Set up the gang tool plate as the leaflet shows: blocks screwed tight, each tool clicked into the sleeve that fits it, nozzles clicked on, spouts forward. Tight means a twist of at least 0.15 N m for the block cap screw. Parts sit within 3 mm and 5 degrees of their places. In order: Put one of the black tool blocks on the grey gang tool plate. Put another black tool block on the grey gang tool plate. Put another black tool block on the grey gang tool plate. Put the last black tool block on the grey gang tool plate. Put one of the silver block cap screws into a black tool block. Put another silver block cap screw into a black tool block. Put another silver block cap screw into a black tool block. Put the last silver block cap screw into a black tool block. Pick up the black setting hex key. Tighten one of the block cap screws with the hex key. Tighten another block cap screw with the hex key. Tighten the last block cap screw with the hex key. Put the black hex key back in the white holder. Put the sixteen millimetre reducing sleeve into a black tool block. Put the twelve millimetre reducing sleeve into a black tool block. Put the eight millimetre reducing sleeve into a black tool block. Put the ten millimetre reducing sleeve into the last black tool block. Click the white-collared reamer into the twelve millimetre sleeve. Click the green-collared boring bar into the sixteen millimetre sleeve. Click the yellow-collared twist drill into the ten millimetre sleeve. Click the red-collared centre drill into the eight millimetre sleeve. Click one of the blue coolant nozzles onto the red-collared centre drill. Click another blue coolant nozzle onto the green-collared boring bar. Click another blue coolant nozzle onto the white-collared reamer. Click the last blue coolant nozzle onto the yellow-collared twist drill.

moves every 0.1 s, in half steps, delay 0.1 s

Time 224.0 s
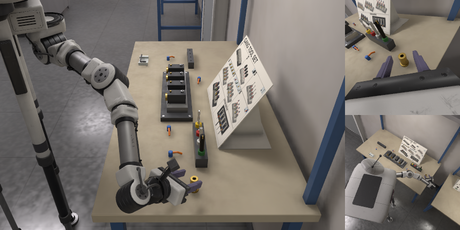C535 R513670415564542565571500430054e451613458

R507532515
R512548519
R513554517
R510544512
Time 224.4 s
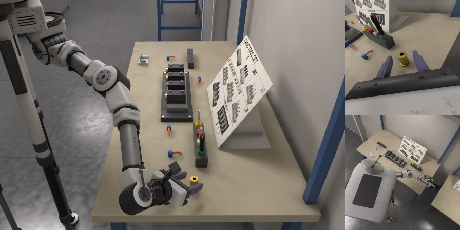C535 R515677418564542565571500430054e452618459

R505530508
R502514503
R501506502
hold
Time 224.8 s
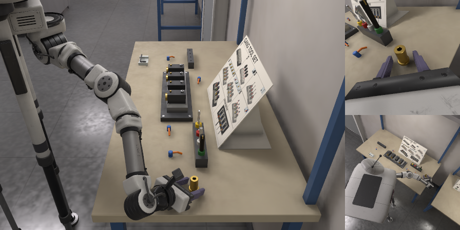C535 R516683420564542565571500430054e452621459

R500500500498500501460
R500498500498500501460
R500498500500500500460
R500500500500500500460
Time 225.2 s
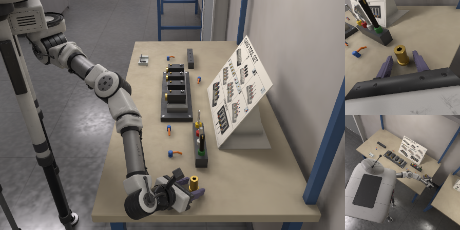C535 R516683420563543564571500430040e453620460

R500502500500500500467
hold
hold
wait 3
R500486500
